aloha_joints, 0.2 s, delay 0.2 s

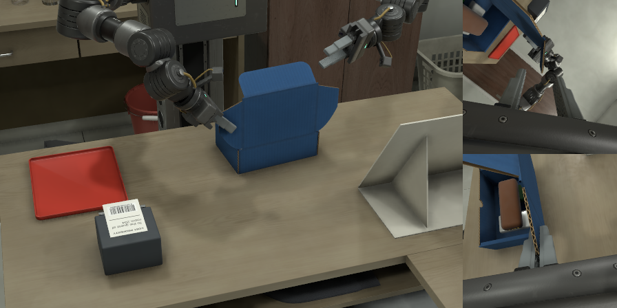R joints 103 28 -106 67 -49 47 -125, 653 -133 144, -3 70 -72, 100 5 0, 3. L joints 77 54 -69 105 -25 22 18, 588 144 242, 27 -95 -18, 48 -2 87, 41. Torso joints 609. Base. Camera 2052 -633 1045, -79 28 -55, 34 94 0
[1.348, 0.946, -1.208, 1.835, -0.435, 0.392, 0.315, 0.37, 1.797, 0.485, -1.855, 1.169, -0.854, 0.818, -2.180, 0.02, 0.609, 0.000, 0.000, 0.000]

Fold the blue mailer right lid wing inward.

[1.564, 0.906, -1.413, 1.602, -0.571, 0.763, -0.389, 0.32, 1.797, 0.484, -1.855, 1.170, -0.854, 0.818, -2.180, 0.04, 0.610, 0.000, 0.000, -0.001]
